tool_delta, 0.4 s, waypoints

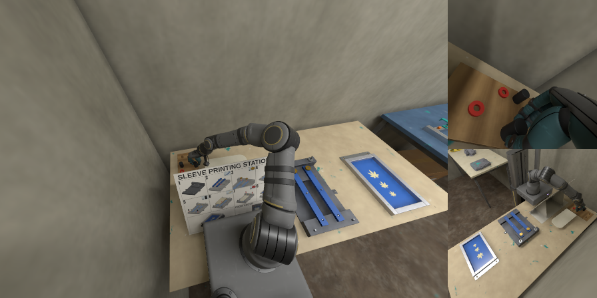R -155 681 463, 0 100 0, -96 0 26, 16, tips 13 25 105, 17 55 105, 3 51 105. Base. Camera 737, 0 77 64, 100 0 0

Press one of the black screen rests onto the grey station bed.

R452402465501500508485t501510497i500493498m500498499 B500500500
